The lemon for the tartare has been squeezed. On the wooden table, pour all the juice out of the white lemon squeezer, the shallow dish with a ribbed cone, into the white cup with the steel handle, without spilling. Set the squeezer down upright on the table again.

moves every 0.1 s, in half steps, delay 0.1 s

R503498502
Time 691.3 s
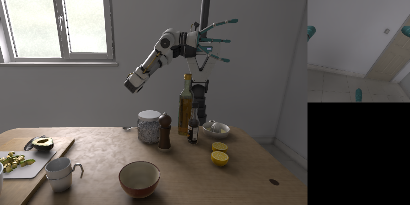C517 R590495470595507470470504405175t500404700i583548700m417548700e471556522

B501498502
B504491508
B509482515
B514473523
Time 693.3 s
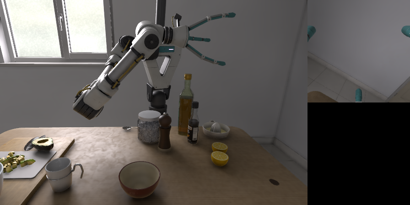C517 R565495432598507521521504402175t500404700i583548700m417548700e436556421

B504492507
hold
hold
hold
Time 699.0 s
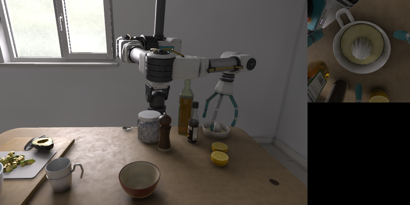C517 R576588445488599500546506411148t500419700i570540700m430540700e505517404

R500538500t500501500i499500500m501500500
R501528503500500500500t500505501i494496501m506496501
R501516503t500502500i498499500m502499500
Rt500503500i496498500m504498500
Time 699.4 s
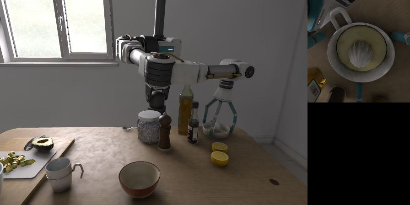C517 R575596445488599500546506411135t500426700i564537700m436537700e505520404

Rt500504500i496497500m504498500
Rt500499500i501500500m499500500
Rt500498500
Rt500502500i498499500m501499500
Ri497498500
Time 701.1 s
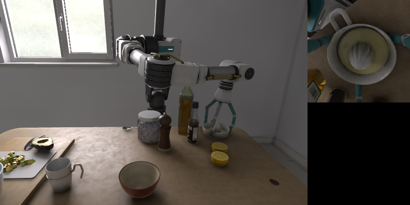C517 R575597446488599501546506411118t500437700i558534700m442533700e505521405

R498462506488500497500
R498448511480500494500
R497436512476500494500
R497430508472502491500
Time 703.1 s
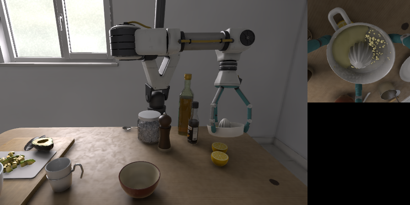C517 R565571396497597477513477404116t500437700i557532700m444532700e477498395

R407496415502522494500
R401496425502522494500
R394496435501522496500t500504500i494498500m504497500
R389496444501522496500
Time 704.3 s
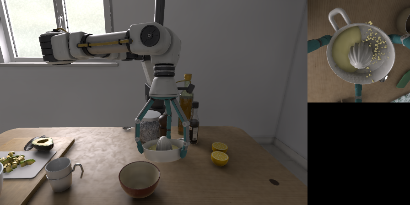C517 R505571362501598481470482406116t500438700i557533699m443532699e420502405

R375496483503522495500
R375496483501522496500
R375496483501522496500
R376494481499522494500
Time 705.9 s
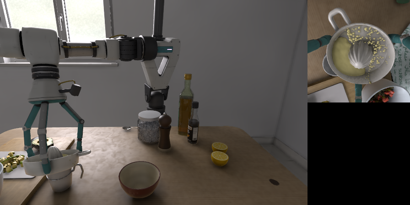C517 R436570347509596472432485428116t500438700i557532700m443532699e382503443

hold
hold
hold
hold
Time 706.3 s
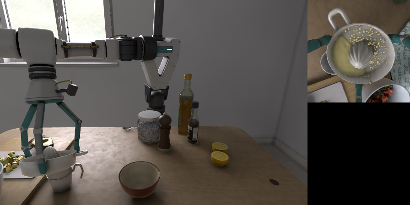C517 R435569347509595471432485428116t500438700i557532700m444532700e381503444

hold
hold
R502494504
hold
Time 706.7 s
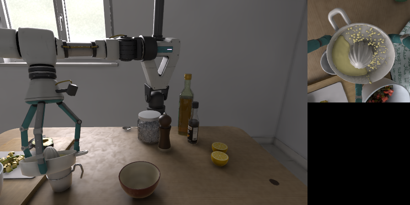C517 R435569347509595471432485429116t500438700i557532700m444532700e381503444

hold
hold
hold
hold
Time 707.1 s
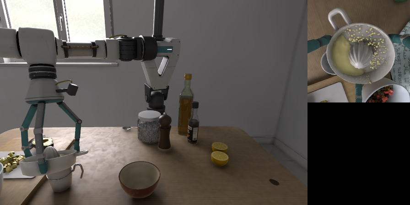C517 R435569347509595471432485428116t500438700i557532700m444532700e381503444

hold
hold
hold
R502494504497500498500
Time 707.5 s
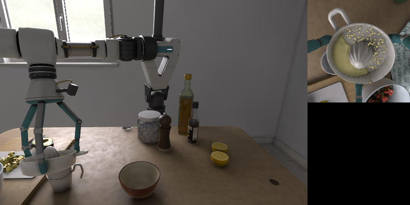C517 R435569347509595471432485428116t500438700i557532700m444532700e381503444

R502494504492500497500
R501494506486500496500
R500494507480500494500
R498494511476500494500i495498500m505497500
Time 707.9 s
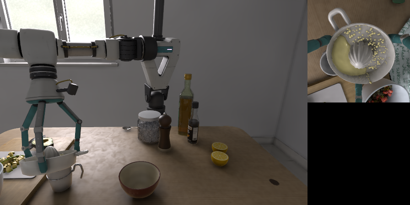C517 R435569346510594468432483429116t500438700i557532700m444532700e380503446

R498496513471500490500
R498496518464500489500e468500577
R496494521460500488500e469500587
R495492526457500486500e473498592
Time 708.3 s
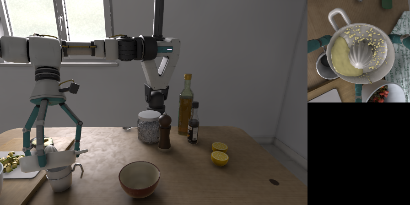C517 R435569347515587452430475433116t500438700i557533700m443532700e375502457

R494496527457500486500e476496594
R495498526455500485500e482498589
R496498524455500485500e487504582
R495498526454500486500i497497500m506498500e490516577
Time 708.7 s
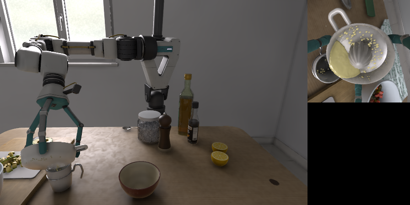C517 R434568349520572434428465440116t500438700i556533700m443532700e370502473

R494502527454500486500e493536577
R496504528454498486500e499568578
R496506528455498485500
R496506528457498486500
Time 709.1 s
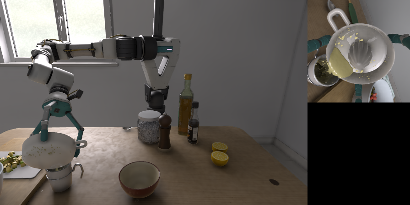C517 R433567352525549416424456452116t500438700i557532700m443532700e369508488

R497506529457500486500
R497506529456500488500
R497504529456500488500
R497504527458500487500e549600553
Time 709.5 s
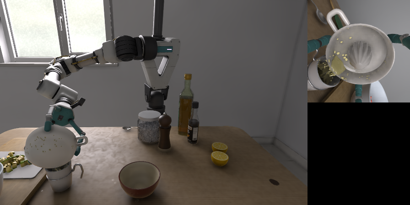C517 R432566356529519406420451466116t500438700i556532700m443532700e374532504

R496504524464500489500e538570532
R493502517472500491500
R494500513480500494500i498501500m506496500
R499498509488500497500
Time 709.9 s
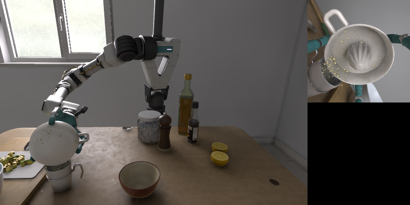C517 R431566360530495405416450477115t500438700i556531700m443532700e382547512

R499498504494500498500e499500494
Re494492491
hold
hold
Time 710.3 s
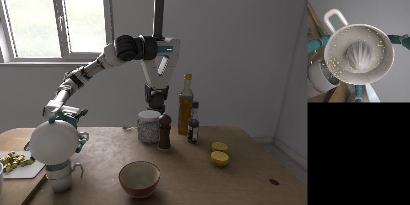C517 R430566361530490405416450479115t500438700i555532700m443532699e383549513

hold
hold
Ri499498500m505496500
hold
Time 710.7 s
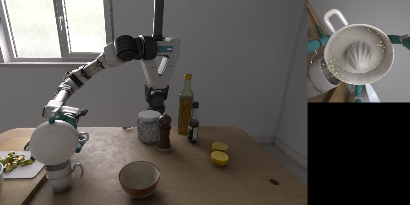C517 R430566361530490405416450479115t500438700i555532700m443532699e383548512

hold
hold
hold
hold
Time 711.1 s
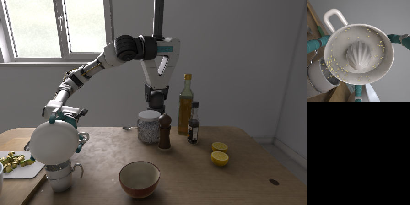C517 R430566361530490405416450479115t500438700i555531700m443532699e383548512

R503494502502500501500
R503492499506500502500e487480491
R502490497512500503500e482470488
R504486493517500507500e477460485
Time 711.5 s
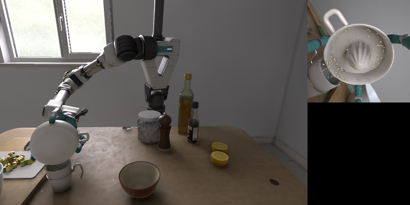C517 R431566361530491405416450478115t500438700i555531700m443532699e382547512

R505482489523500508500
R507480486529500510500
R507478483536500511500
R508476481540500512500
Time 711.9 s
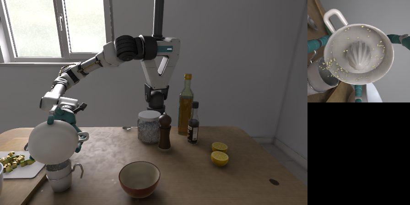C517 R431565359530505405418450472115t500438700i555531700m443531699e378540509

R509474479542500513500
R512476479542500513500
R513476480542500513500e473414425
R514478485542500513500
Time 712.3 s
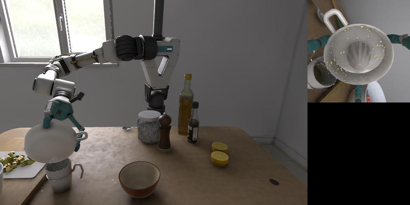C517 R432563355529531409422453459115t500438700i555531700m443531699e372525500

R518480495542500513500
R522486510542500513500
R528492530542500513500
R533498548541500515500
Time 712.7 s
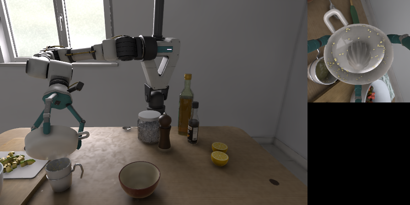C517 R434562354525556421426459447115t500438700i555531700m443531699e369513487

R540504567541500515500e502486461
R544510582542500513500i499500500
R546514590542500513500
R547514593543500514500
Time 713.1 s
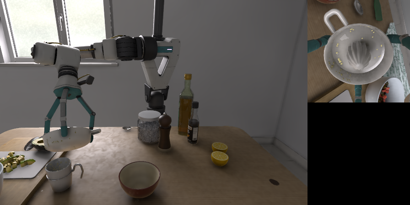C517 R440565365520576438429467438115t500438700i556531700m443531699e370510479

R548516594543500514500
R548518594543500514500
R547520593543500514500
R546522590542500513500
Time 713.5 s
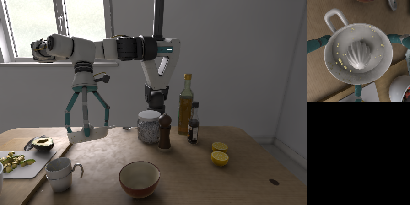C517 R447569380514589456431477432115t500438700i556532700m443531699e371506470

R543528581542500513500
R536538569542500513500
R528554549542500513500
R519566529540502512500
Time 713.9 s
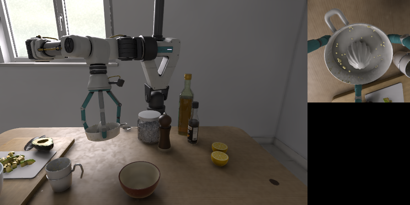C517 R455575399505598483432491427115t500438700i556532700m443531699e375504456

R510570514536502511500
R504566505528500509500
R502554501520500506500
R502542501
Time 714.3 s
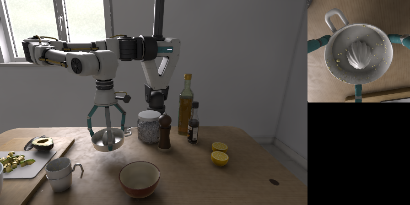C517 R456588404498600506432503427115t500438700i557532700m443532699e381505443

R502530501504500501500
R501522503
R501516503
R502512501
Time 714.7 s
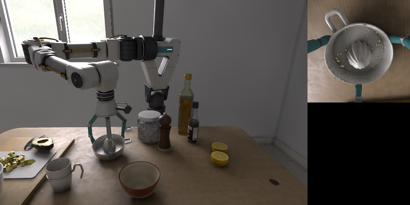C517 R456594404496599511432506427115t500438700i557532700m444532699e383506439

R502506501
hold
hold
hold
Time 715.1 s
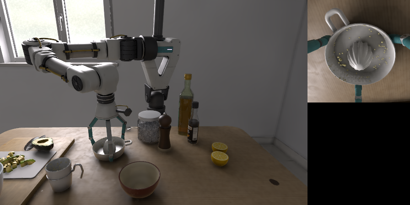C517 R457597404496599511432506427114t500438700i556532700m444531699e384506439

R501498503t500501500m502499500
Rt500499500i500500501m499500500
Ri501501500
Rt500498500i502501500m498501500
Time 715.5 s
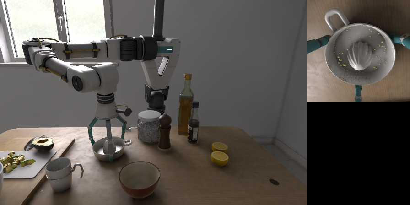C517 R456597404497599511432506427115t500438700i557532700m444531699e384506439

Rt500498500m498501500
Rt500497500i502501500m498502500
Rt500491500i507504500m494504500
Rt500487500i511507500m490507500
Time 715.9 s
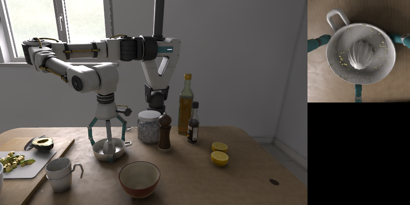C517 R456597404497599511432506427120t500435700i558533700m442532699e384506439

Rt500485500i512507500m488507500
Ri506504500
hold
hold
